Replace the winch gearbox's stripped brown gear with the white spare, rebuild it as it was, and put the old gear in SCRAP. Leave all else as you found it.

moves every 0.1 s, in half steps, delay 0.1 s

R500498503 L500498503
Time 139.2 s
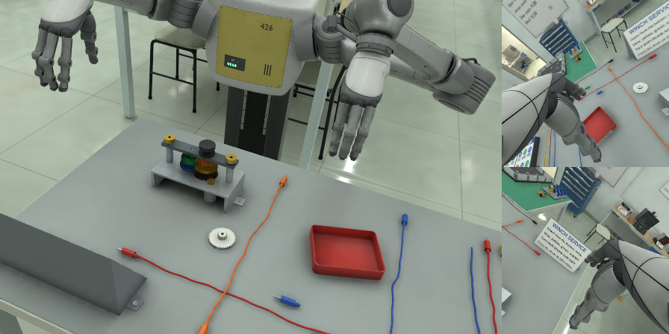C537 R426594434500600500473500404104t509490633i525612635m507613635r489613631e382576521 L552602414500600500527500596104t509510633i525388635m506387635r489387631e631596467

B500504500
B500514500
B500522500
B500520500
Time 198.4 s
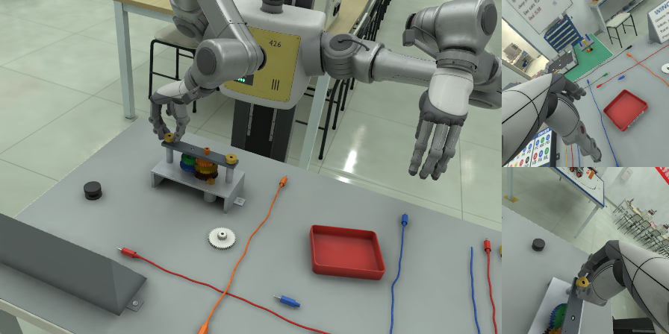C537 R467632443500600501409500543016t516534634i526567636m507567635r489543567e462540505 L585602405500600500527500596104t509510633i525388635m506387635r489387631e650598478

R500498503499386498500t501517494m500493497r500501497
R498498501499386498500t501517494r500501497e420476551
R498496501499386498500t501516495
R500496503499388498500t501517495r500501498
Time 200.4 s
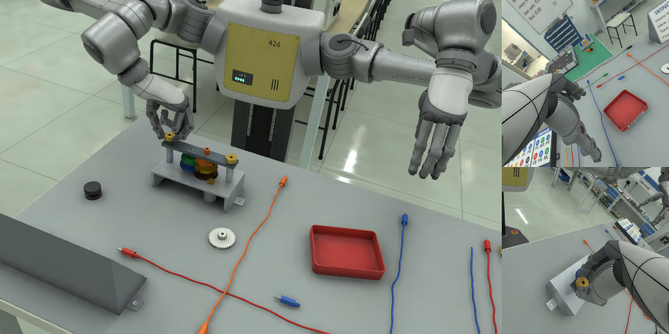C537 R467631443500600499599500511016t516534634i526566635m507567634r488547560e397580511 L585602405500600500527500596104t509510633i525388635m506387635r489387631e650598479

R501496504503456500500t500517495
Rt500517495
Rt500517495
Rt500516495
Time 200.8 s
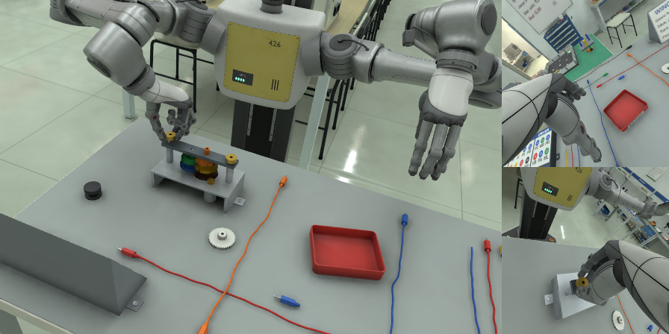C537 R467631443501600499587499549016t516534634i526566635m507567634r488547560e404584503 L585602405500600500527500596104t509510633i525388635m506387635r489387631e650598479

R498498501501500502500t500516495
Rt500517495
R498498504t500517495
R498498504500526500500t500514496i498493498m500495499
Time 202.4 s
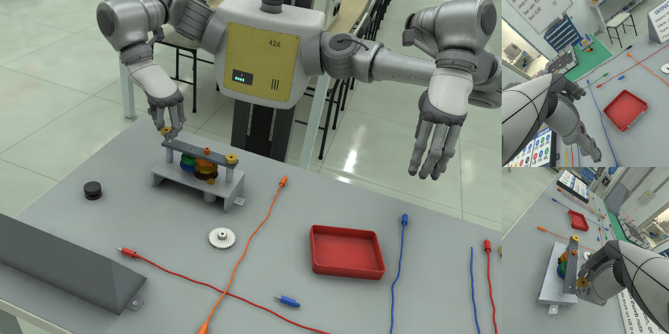C537 R465626440500600500572500431017t516534634i526567635m507567635r488547560e395562527 L585602405500600500527500596104t509510633i525388635m506387635r489387631e650598478

R467516449498538501500t499508498
R465520446498538501500t499508498e523492474
R464524445500538500500t499508498e525496470
R464528445498538501500t499508498e525502467
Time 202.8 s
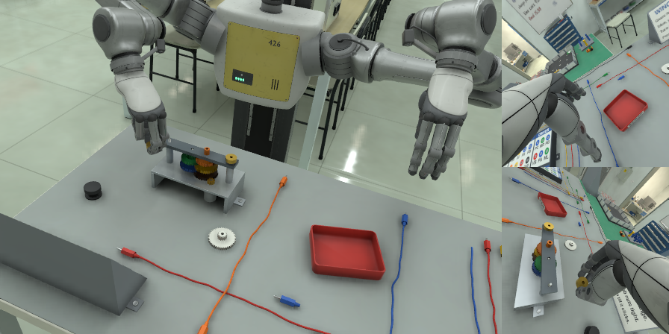C537 R459630429500600501552501414017t516534634i526567635m507567635r488547560e399561524 L585602405500600500527500596104t509510633i525388635m506387635r489387631e650598479

R464532445498540501500t499508498e524508463
R465536443498540501500t499508498e525512460
R464540445497538500500t499508498e524518456
R466546448498538501500t499508498
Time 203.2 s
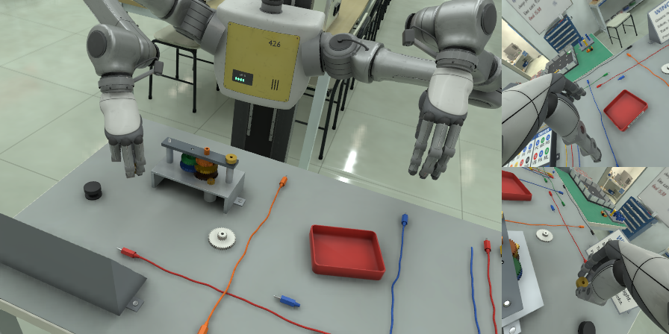C537 R452636417500600501526501403017t516534634i526567635m507567635r488547560e404561517 L585602405500600500527500596104t509510633i525388635m506387635r489387631e650598479

R466552451498540501500t499508498
R471560457498538501500t499508498
R477570465498536501500t499508498
R485566478498528501500t499508498
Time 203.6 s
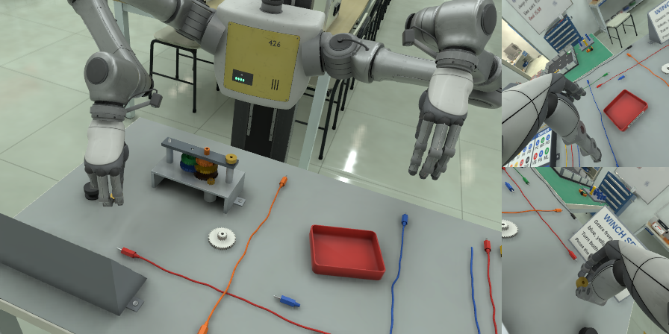C537 R446646407500600501502501400017t516534634i526567635m507567635r488547560e408567508 L585602405500600500527500596104t509510633i525388635m506387635r489387631e650598479

R491556492498516501500t498508498
R496534501t498508498e503522485
R498514504t498508498e504510492
Rt498508498e503504495
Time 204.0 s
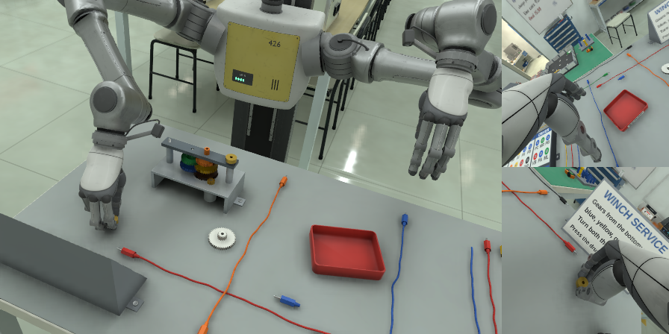C537 R443659403500600501485501401017t516534634i526567635m507567635r488547560e409574503 L585602405500600500527500596104t509510633i525388635m506387635r489387631e650598479

Rt498508498
Rt498508498
Rt498508498
Rt499506498i499497499m500497499
Rt500502500i500499500m500499500
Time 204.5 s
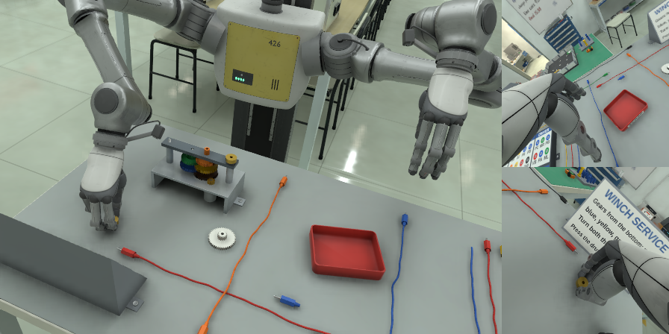C537 R444659403500600501485501401017t516534634i526567635m507567635r488547560e410573503 L585602405500600500527500596104t509510633i525388635m506387635r489387631e650598479

R498498501t500499500i500501500m500501500
hold
R500494503t500499500i500501500m500501500
R500478503t500499500i500501500m500501500
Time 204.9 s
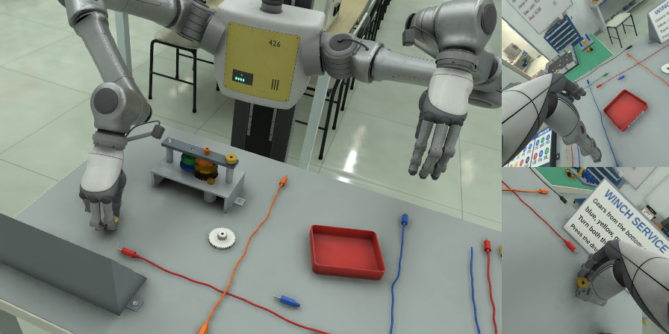C537 R444659403500600501486501401020t516532635i526568636m507568635r488547560e410573503 L585602405500600500527500596104t509510633i525388635m506387635r489387631e650598479

R502460503500504500500t499497500i500504500m500504500
R512442508500514500500t499495500i500506500m500506500r500498504
R528432516500524500500m500504500r500499505e529456505
R547434524498532501500r501499506e543450499
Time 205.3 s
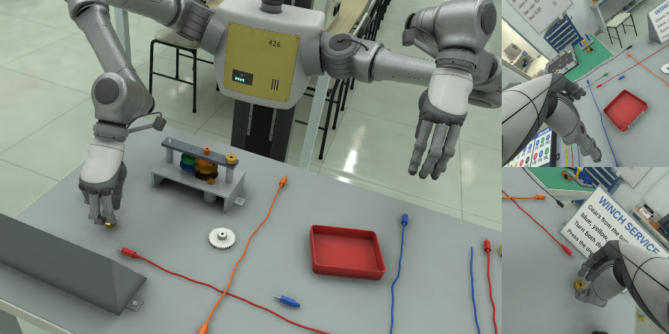C537 R445652404500600501481501402027t515529635i526572636m507572635r488546561e411570504 L585602405500600500527500596104t509510633i525388635m506387635r489387631e650598479

R562442530500536500500i499501500r501499506e552452495
R570448534500536500500r500499505e558456490
R574454536501536502500r500498504e567458488
R578460537501536502500e574460484
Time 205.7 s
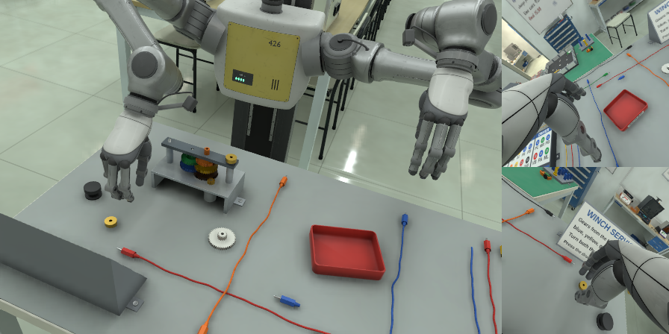C537 R456640409500600500458500409031t515527635i525574636m507574635r489545569e420559504 L585602405500600500527500596104t509510633i525388635m506387635r489387631e650598479

R581464538500538500500e580464485
R582466539500538500500e583468485
R582470539503536500500e586472486
R582472539503536500500
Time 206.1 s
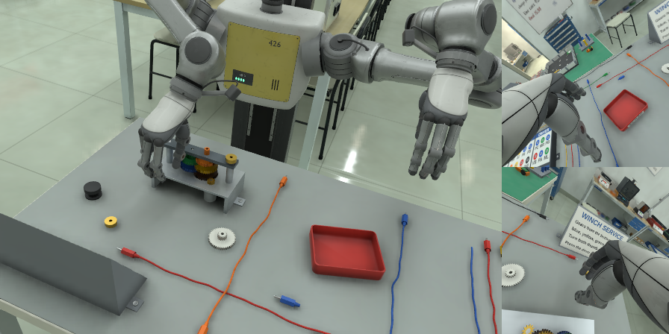C537 R471633415500600499438500421031t515527635i525575636m507574635r489543571e435550503 L585602405500600500527500596104t509510633i525388635m506387635r489387631e650598478

R581478538501536502500
R578480537500536500500
R574484536500536500500
R566490532502536499500
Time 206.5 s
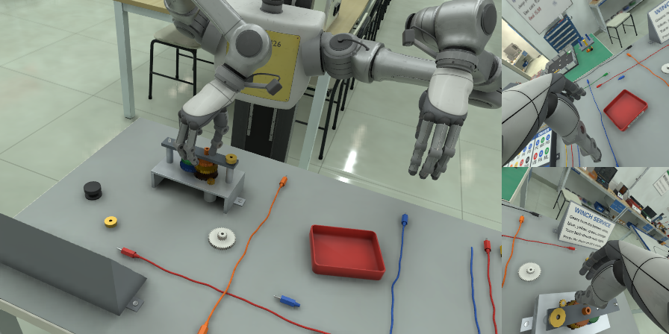C537 R489627424500600499418500442031t515527635i525575636m507574635r489543571e452546501 L585602405500600500527500596104t509510633i525388635m506387635r489387631e650598478

R558498528503534500500
R539508520501528502500e563510489
R522516511500520500500
R508526507500512500500
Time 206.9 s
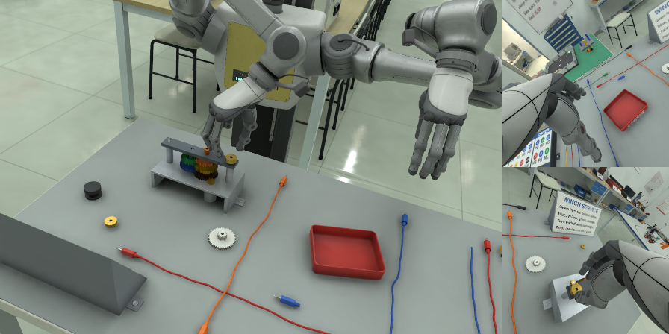C537 R501627429500600500407500463031t515527635i525575636m507574635r489543571e466546500 L585602405500600500527500596104t509510633i525388635m506387635r489387631e650598478

R498530504502514499500
R497520502500544500500
R498506501500578500500
R501500502500596500500
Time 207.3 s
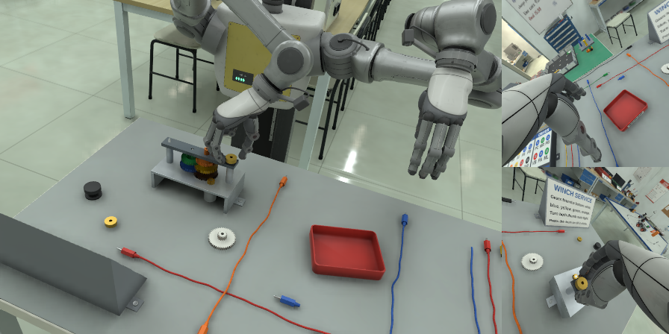C537 R502632430500600500402500481031t515527635i525575636m507574635r489543571e471550497 L585602405500600500527500596104t509510633i525388635m506387635r489387631e650598478

R501498502500590500500
R498498504500556500500
hold
R498498504500504500500
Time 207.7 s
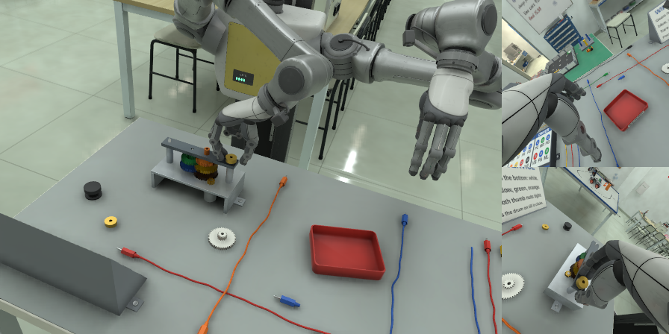C537 R503632430500600500407500535031t515527635i525575636m507574635r489543571e480558492 L585602404500600500527500596104t509510633i525388635m506387635r489387631e650598478

hold
hold
Rt501504500i500497500m500498500
R497498502t501507500i500495500m500495500
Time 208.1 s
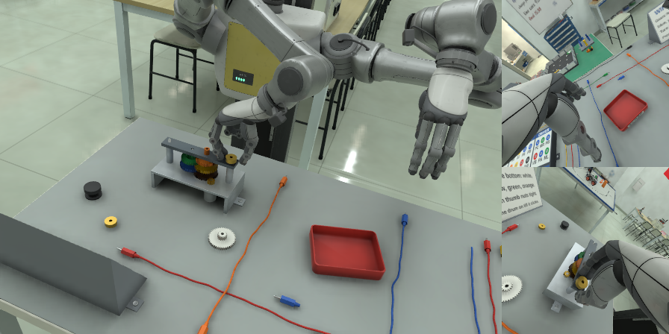C537 R503632430500600500408500539031t515527635i525574636m507574635r489543571e480559492 L585602405500600500527500596104t509510633i525388635m506387635r489387631e650598478

Ri500494500m500495500
Rt501506500i500494500m500495500
Rt500501500i500494500m500495500
Ri500499500m500495500
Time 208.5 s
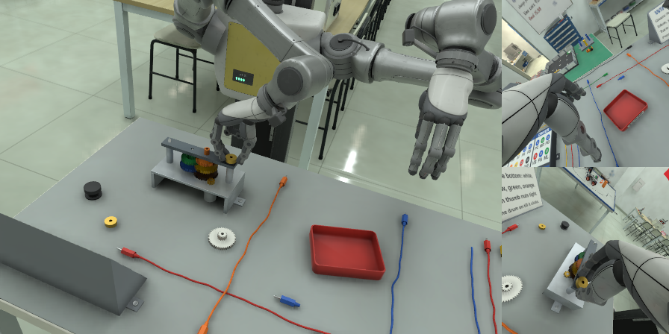C537 R502632430500600500408500539020t516533635i525569636m507569635r489543571e480559492 L585602405500600500527500596104t509510633i525388635m506387635r489387631e650598478

Rt501508498i500496499m500497499
Rt502519494i499492497m499494497r500501497
Rt503526491i498488496m499491495r500500497
Rt502520493i498491496m499492496r500500497
R497498502500490500500t502519494i498490497r500500497
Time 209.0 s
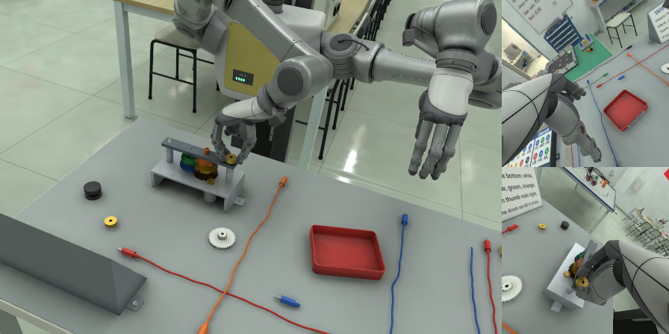C537 R503632430500600500408500539017t516534634i526567636m507567635r489544569e480559492 L585602405500600500527500596104t509510633i525388635m506387635r489387631e650598478

R497498502500450500500t502518494m500493497r500500497
R496498501500408500500t502519494r500500497
R497498502500388500500t502521493i499489497m500492497r500501497
R496498501499384498500t502524492i499487496m500491496r500501497
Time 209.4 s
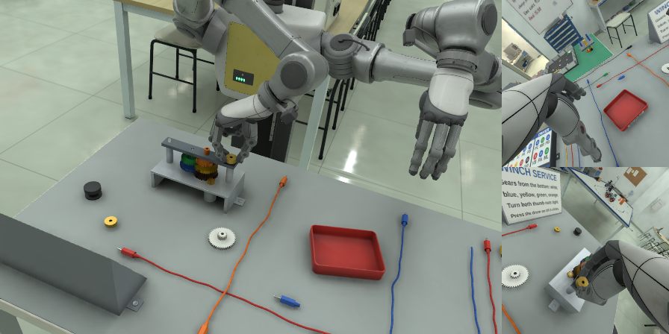C537 R502632430500600501400500507016t516535634i525567636m506566635r489544565e475554494 L586602405500600500527500596104t509510633i525388635m506387635r489387631e650598478

R497498500499384498500t502526490i498487495r500501497e403470526
R498498501499384498500t502527490m500491496r500501498
R498498501500384497500t502527490
R498498501500384497500t502526490r500502499e375516520
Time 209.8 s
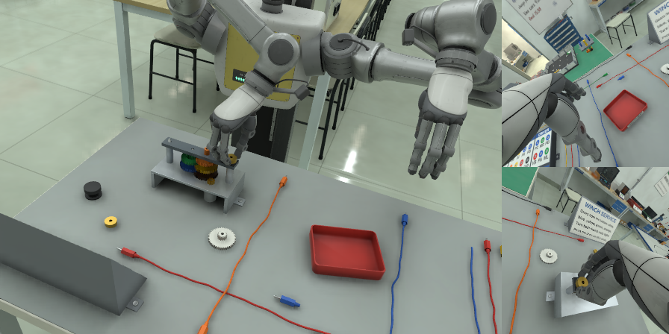C537 R502632430499600500427500431015t516534634i525567635m507565635r489545561e456547499 L585602405500600500527500596104t509510633i525388635m506387635r489387631e649598478

R500498500500384497500t502526490
R501498502500384497500t502526490e388538517
R500498503500386497500t502526491
R501498502499390496500t502526491
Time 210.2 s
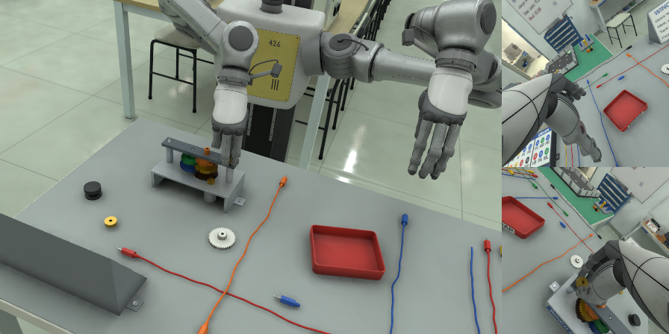C537 R502632430499600501502501400015t516535634i525567635m507566635r489547560e431552503 L585602405500600500527500596104t509510633i525388635m506387635r489387631e650598478

R501498502499398496500t502526491
R501498502499406498500t502526490
R501498502499410498500t502526490
R501498502502408499500t502526490
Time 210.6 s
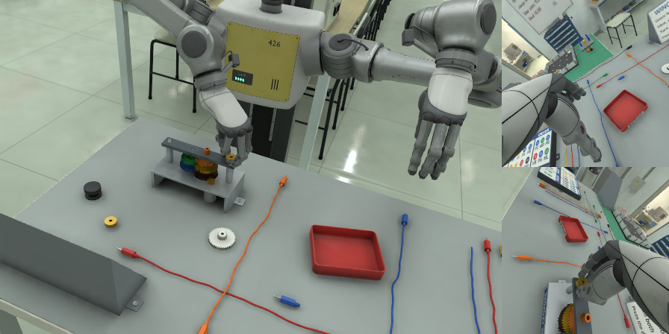C537 R502632430499600500569501427015t516535634i525567635m507566635r489547560e419561504 L585602405500600500527500596104t509510633i525388635m506387635r489387631e650598479

R501498502502402499500t502526490
R502498503502394499500t502526490
R501498504503388500500t502526490e562588430
R501498504503384500500t501526490
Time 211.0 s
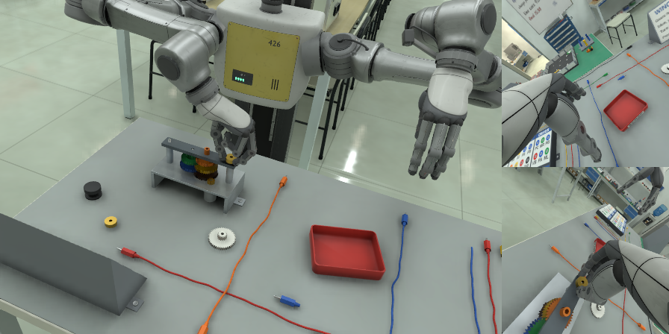C537 R502632429499600499598500478015t516535634i525567635m507565635r489547560e417581494 L585602405500600500527500596104t509510633i525388635m506387635r489387631e650598479

R502498506503382500500t501525491e616542436
R502498506503384500500t501525491
R502498506502392503500t501525491
R501498507502428503500t501525491
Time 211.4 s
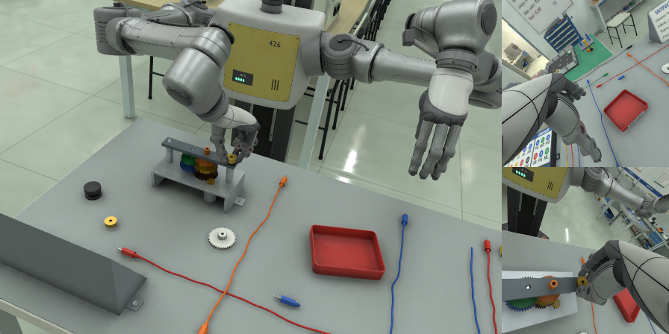C537 R502632429501600499576500565015t516535634i525567635m507566635r489547560e437591482 L585602405500600500527500596104t509510633i525388635m506387635r489387631e650598479

Rt501525491
Rt501526490
Rt501525490
Rt501520493i499490497m500494497
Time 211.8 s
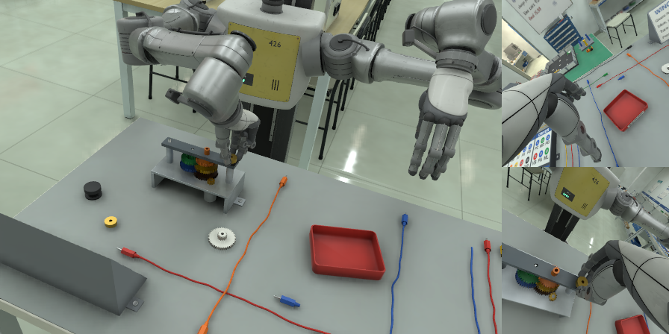C537 R502632429501600500552499585015t516535634i525567635m507565635r489547560e448593479 L585602405500600500527500596104t509510633i525388635m506387635r489387631e650598478

Rt500507498i500496499m500498499
R498496507501506502500t500499500i500501500m500501500
R498496507501526502500e479492506
R498496504501548502500i499501500m500501500
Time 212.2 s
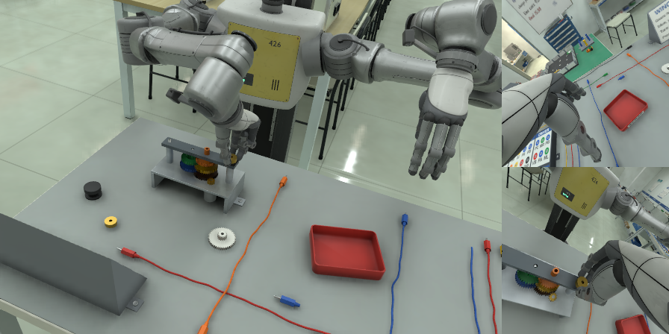C537 R502632429501600500554500584017t516533635i526568635m507566635r489547560e447592479 L585602405500600500527500596104t509510633i525388635m506387635r489387631e650598479

R497496505498576501500t500501500i500502500m500501500
R497498505498598501500t500499500i500503500m500503500e396484539
R495496507500608500500t499496499i500505500m500505500r500499503
R497496505500610497500r500497506e410458554
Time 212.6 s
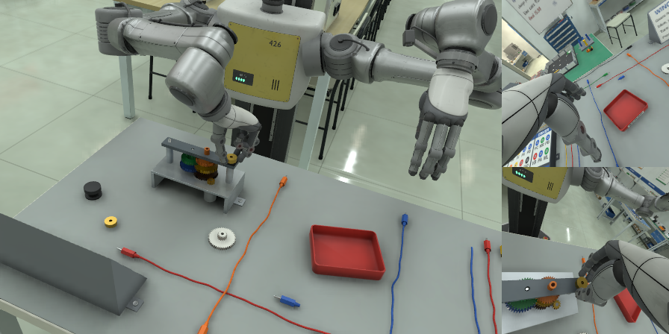C537 R502632429499600500588501548021t515531635i525570635m507568635r489547560e432589484 L585602405500600500527500596104t509510633i525388635m506387635r489387631e650598479

R500498503499610498500t500498499i500501500r500497507
R500498503499610498500m500501500r500498507e453418563
R499498506498604497500t500501500
R499496506498596497500r500500503e514388556
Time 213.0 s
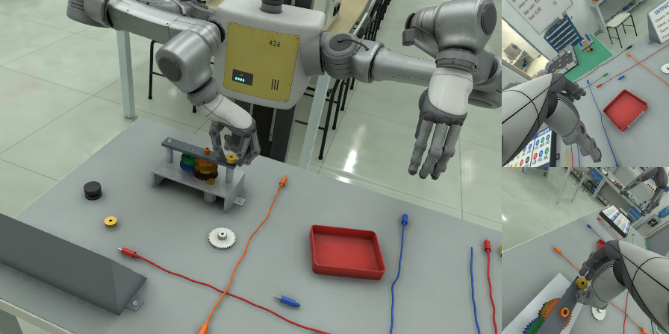C537 R502632429498600501598502482028t515528634i525573635m507572635r489544567e417577496 L585602405500600500527500596104t509510633i525388635m506387635r489387631e650598479

R499496506499590498500e544382546
R498496504500588500500
R498498504498588501500
R498500504498596501500
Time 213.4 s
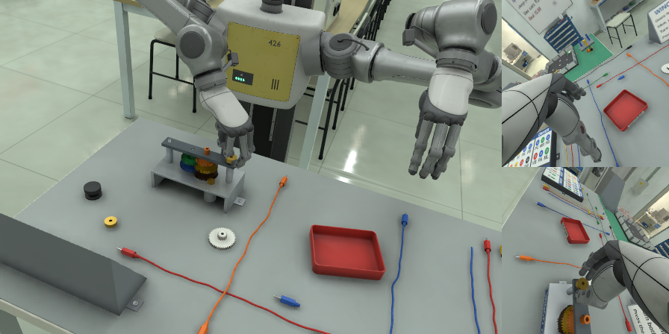C537 R502632430500600501559501419027t515529634i525573635m507572635r489543571e423554506 L585602405500600500527500596104t509510633i525388635m506387635r489387631e650598479

R498500501497604500500e578464492
R500498500497610502500
R500496500497612502500
R500496503498612504500e625478480
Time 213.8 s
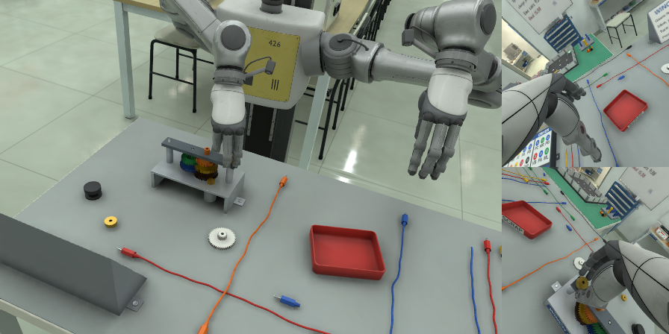C537 R502632430501600501491501400027t515529634i525573635m507572635r489543571e438546506 L585602405500600500527500596104t509510633i525388635m506387635r489387631e650598478

R500498503500612503500
R500496503500612503500e627506476
R498498501500610503500
R500498503501610504500
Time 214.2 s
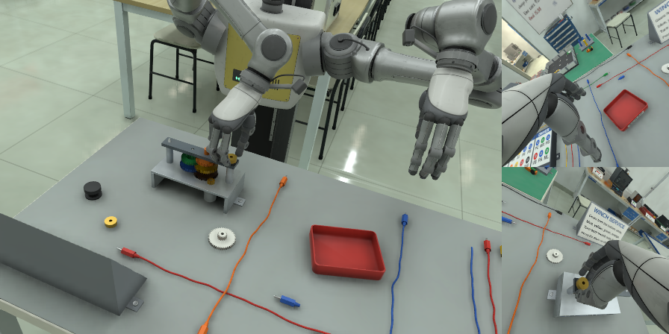C537 R502632430502600500423501437027t515529634i525573635m507572635r489543571e461543502 L585602405500600500527500596104t509510633i525388635m506387635r489387631e650598478

R500498503501612504500
R501500504500612503500e567572452
R501500504501602502500e539580449
R498500504501566502500
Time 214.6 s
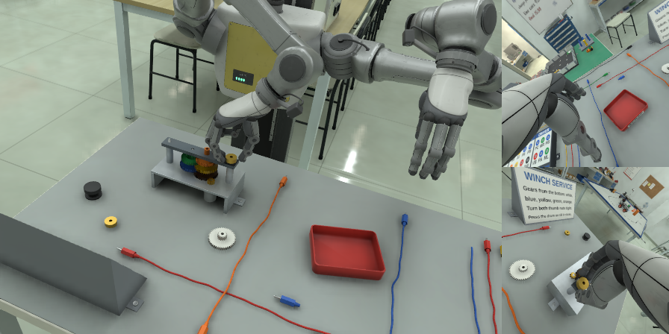C537 R502632429501600499401501510027t515529634i525573635m507572635r489543571e478553495 L585602405500600500527500596104t509510633i525388635m506387635r489387631e649598478

hold
R498498507501506502500
hold
hold
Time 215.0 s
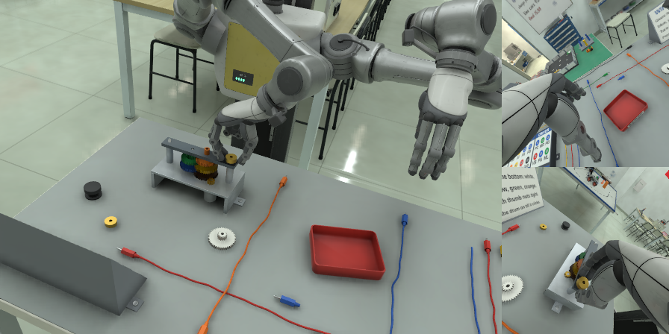C537 R502632430500600500408500538027t515529634i525572635m507572635r489543571e480559491 L585602405500600500527500596104t509510633i525388635m506387635r489387631e650598478

R498498501
hold
Rt500502500i500497500m500497500
Rt501504500i500496500m500496500
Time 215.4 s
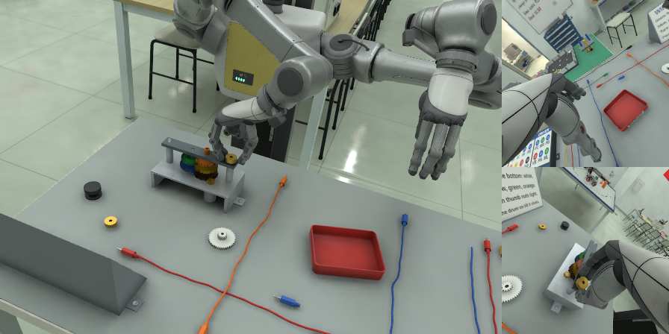C537 R502632430500600500408500539027t515529634i525572635m507572635r489543571e480559491 L585602405500600500527500596104t509510633i525388635m506387635r489387631e650598478

Ri500495500m500496500
Rt500503500i500495500m500496500
Rt500503500i500501500m500496500
Rt500498500m500496500
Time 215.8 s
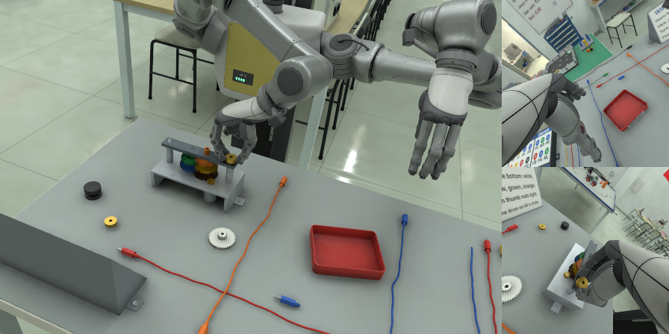C537 R502632430500600500408500539019t516532634i526568636m507567635r489543571e480559491 L585602405500600500527500596104t509510633i525388635m506387635r489387631e650598478

Rt500504499i499496499m500499499
Rt501510497i499492498m500497498r500500497
R498500501500476500500t500507499i500494499
R498498501500432500500t500507499r500500497e475464520
R497498502499398498500t500509498i499494499m499496499r500500497
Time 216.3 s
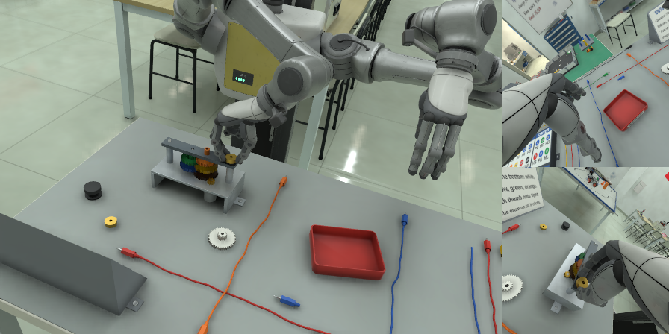C537 R502632430500600501407500538017t516534634i525568635m507567635r489544569e479558492 L585602405500600500527500596104t509510633i525388635m506387635r489387631e650598478

R498498504499386498500t500510497i499494498m499495498r500500497
R497498502499384498500t501512496i499493498m500494498r500500497e415460532
R497498502500384500500t501514495i499492497r500501497
R498498504499386498500t501515496r500501497
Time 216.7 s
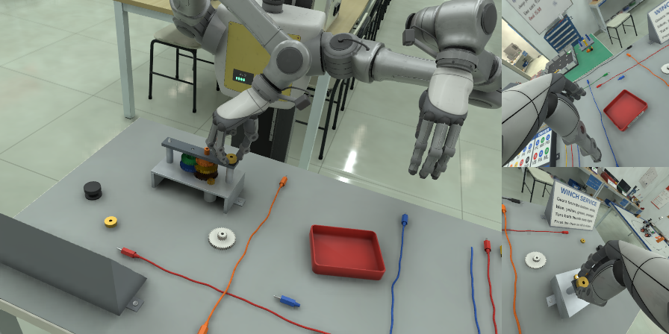C537 R502632430500600501409500458016t516534634i526566635m506566635r489544565e466548498 L585602405500600500527500596104t509510633i525388635m506387635r489387631e650598478

R498498501500386497500t501515496i498493498r500501497e380504519
R498498501500384497500t501514496m500494497r500501498
R498498501500384497500t501514495r500501498e379534514
R498498501500388497500t501514495r500501499
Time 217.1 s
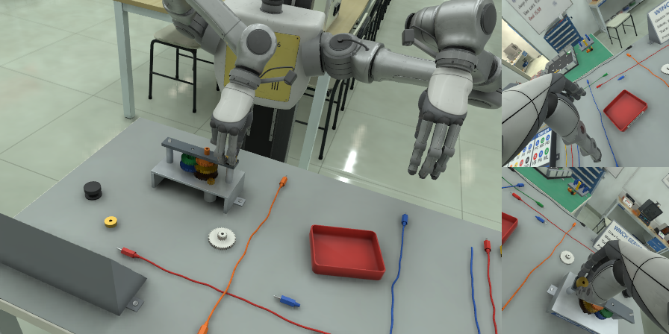C537 R502632430499600501470501405016t516534634i526567635m507566635r489545561e442547503 L585602405500600500527500596104t509510633i525388635m506387635r489387631e650598478

R498498501500392497500t500514495r500501499e412542511
R498498501499398496500t500514496
R498498501499408496500t500514496
R498498501500418497500t500514496m500494498e469544486
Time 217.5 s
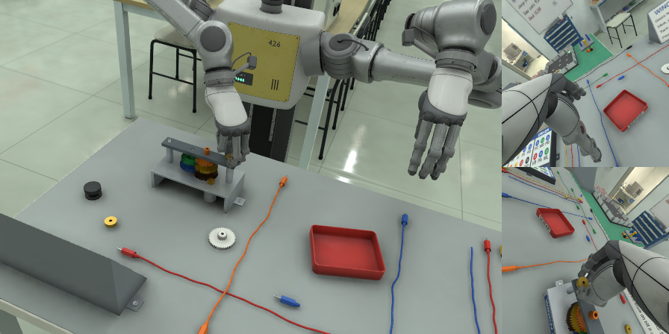C537 R502632430499600501546501411016t516534633i526566635m507566634r489546560e423555505 L585602405500600500527500596104t509510633i525388635m506387635r489387631e650598479

R498498501500418500500t500514495
R500498503500412500500t500514495
R498498501500404500500t500515495
R498498501502396499500t500515495m500495498e523608433
